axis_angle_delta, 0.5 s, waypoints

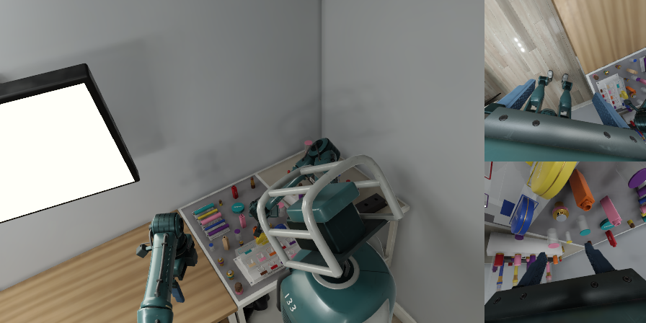R 291 -554 117, 4 -70 -71, 100 5 1, 73. L 415 -38 385, 0 0 -100, 0 -100 0, 110. Base. Camera 40 520 1253, 23 -75 -62, -97 -19 -13

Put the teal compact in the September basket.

right position: 6.3 -4.6 -2.1; rotation: 0.61 -0.16 -0.78 46.7; gripper: 7.2
left position: 0.0 0.0 0.0
base: 0.0 0.0 0.0
